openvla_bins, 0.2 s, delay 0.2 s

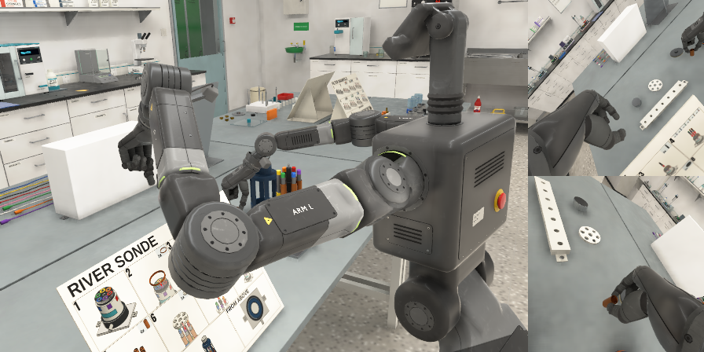R -88 100 1363, 3 94 34, -99 8 -13, 4, tips 15 33 125, 15 60 126, 7 44 65, -10 41 58, -22 40 53. L -213 10 851, 4 94 34, 69 22 -69, 9, tips 15 -30 124, 15 -65 125, 6 -43 74, -10 -40 66, -22 -39 60. Base. Camera 626, -3 -94 -34

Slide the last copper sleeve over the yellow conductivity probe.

138 114 114 127 103 119 0 128 128 128 128 128 128 128 128 128 128 128 128 128 128 128 128 128 128 128 128 128 25 128 128 128 128 128 128 128 128 128 128 128 128 128 128 128 128 128 128
